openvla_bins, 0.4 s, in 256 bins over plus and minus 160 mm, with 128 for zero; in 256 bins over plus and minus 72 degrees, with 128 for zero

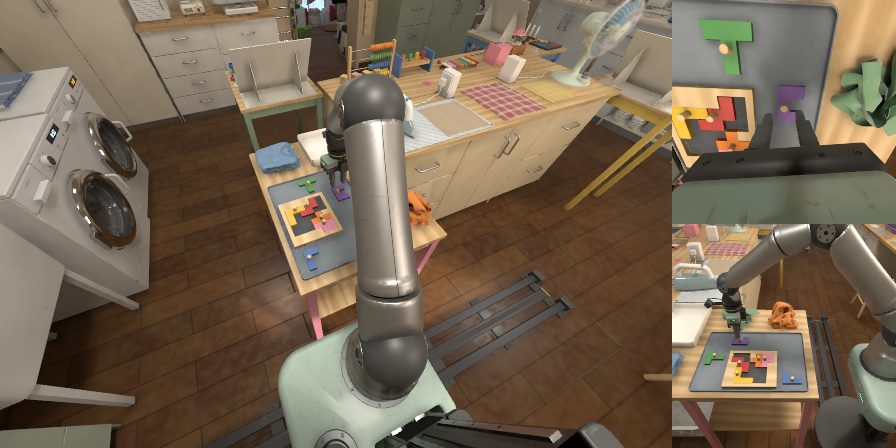R 7 -154 885, 0 61 79, 85 -41 32, 33. Camera 683, 0 -61 -80

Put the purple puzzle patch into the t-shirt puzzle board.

129 131 134 128 128 128 75
